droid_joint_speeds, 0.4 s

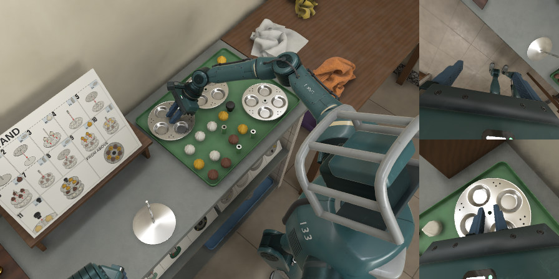R joints 76 53 -103 58 133 -38 -61, 616 -376 32, 47 41 -78, 67 -74 1, 20. L joints 111 52 -95 86 102 -102 35, 495 308 303, 0 0 -100, 0 -100 0, 110. Torso joints 398. Base. Camera 232 401 1292, 15 -49 -86, -96 -28 -1

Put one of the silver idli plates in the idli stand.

[0.39, 0.18, -0.07, 0.31, -0.27, -0.18, 0.39, 1.00, 0.00, 0.00, 0.00, 0.00, 0.00, 0.00, 0.00, 0.00, 0.000, 0.000, 0.000, 0.000]
